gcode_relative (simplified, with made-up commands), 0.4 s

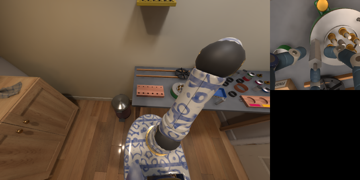R 390 -316 131, 0 -1 -100, 80 60 0, 34, tips 0 -25 147, 22 12 146, -21 13 146. Base. Camera 11 147 671, 56 -3 -83, -5 -100 0

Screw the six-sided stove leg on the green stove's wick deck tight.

G91 G1 X0.3 Y-0.6 Z-0.4 A-0.4 B0.1 C24.7 S17.5
M100 (thumb) 0.0 10.6 0.6
M100 (index) -8.2 -4.4 0.2
M100 (middle) 6.8 -3.9 0.2
